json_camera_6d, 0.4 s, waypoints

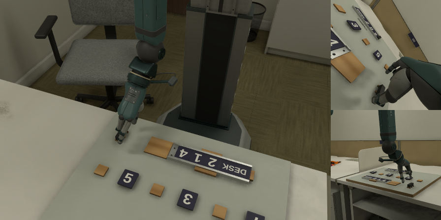R -108 57 825, -21 71 68, -36 59 -73, 48, tips 16 3 125, 15 90 125, 7 44 74. Camera 689, 0 -71 -70
{"arm": {"position": [-0.108, 0.057, 0.825], "rotation": [0.912, 0.390, -0.130, -0.355, 0.588, -0.726], "gripper": 0.048, "thumb": [0.016, 0.003, 0.125], "index": [0.015, 0.090, 0.125], "middle": [0.007, 0.044, 0.074]}}

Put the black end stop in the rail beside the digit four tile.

{"arm": {"position": [-0.132, 0.049, 0.838], "rotation": [0.913, 0.394, -0.105, -0.360, 0.657, -0.662], "gripper": 0.049, "thumb": [0.016, 0.003, 0.125], "index": [0.015, 0.090, 0.125], "middle": [0.007, 0.044, 0.074]}}
